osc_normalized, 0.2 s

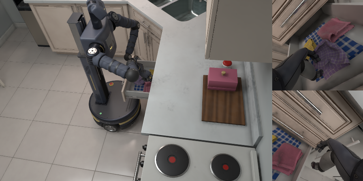R 405 -71 692, 7 0 -100, 100 1 7, 44, tips 15 17 125, 24 76 126, 6 76 125, -10 40 66, -22 40 59. L 268 163 499, -4 0 -100, -100 0 4, 31, tips 15 -23 124, 24 -70 125, 6 -70 125, -10 -40 66, -21 -39 60. Base. Camera 765 -1379 2196, -22 60 -77, 97 21 -11

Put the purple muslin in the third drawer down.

[0.000, 0.000, 0.000, 0.000, 0.000, 0.000, 0.09, 0.000, 0.000, 0.000, 0.000, 0.000, 0.000, 0.000, 0.000, 0.000, 0.000, 0.000, 0.000, 0.000, 0.000, 0.000, 0.010, -0.006, -0.018, 0.002, -0.028, 0.008, 0.34, 0.000, 0.000, 0.000, 0.000, 0.000, 0.000, 0.000, 0.000, 0.000, 0.000, 0.000, 0.000, 0.000, 0.000, 0.000, 0.000, 0.000, 0.000]
